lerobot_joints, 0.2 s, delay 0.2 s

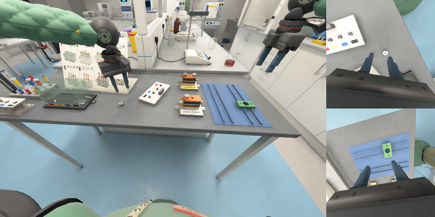R joints -40 114 58 116 -67 95 -45, 629 -394 201, 0 0 -100, -100 0 0, 60. L joints 136 54 -124 131 -67 78 105, 560 227 111, 0 0 -100, -63 77 -1, 40. Torso joints 490. Base. Camera 141 4 390, 72 5 -69, 7 -100 0
{"right_j1.pos": -40.5, "right_j2.pos": 114.4, "right_j3.pos": 58.3, "right_j4.pos": 115.6, "right_j5.pos": -67.3, "right_j6.pos": 94.9, "right_j7.pos": -44.8, "right_grip.pos": 54, "left_j1.pos": 136.5, "left_j2.pos": 54.4, "left_j3.pos": -124.3, "left_j4.pos": 130.6, "left_j5.pos": -67.2, "left_j6.pos": 78.0, "left_j7.pos": 105.1, "left_grip.pos": 36, "t1.pos": 489.5, "forward.pos": 0.0, "left.pos": 0.0, "turn_left.pos": 0.0}

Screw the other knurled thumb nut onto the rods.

{"right_j1.pos": -40.5, "right_j2.pos": 114.4, "right_j3.pos": 58.3, "right_j4.pos": 115.6, "right_j5.pos": -67.3, "right_j6.pos": 94.9, "right_j7.pos": -44.8, "right_grip.pos": 54, "left_j1.pos": 132.1, "left_j2.pos": 59.0, "left_j3.pos": -125.4, "left_j4.pos": 131.9, "left_j5.pos": -73.7, "left_j6.pos": 78.3, "left_j7.pos": 127.2, "left_grip.pos": 36, "t1.pos": 490.0, "forward.pos": 0.0, "left.pos": 0.0, "turn_left.pos": 0.0}
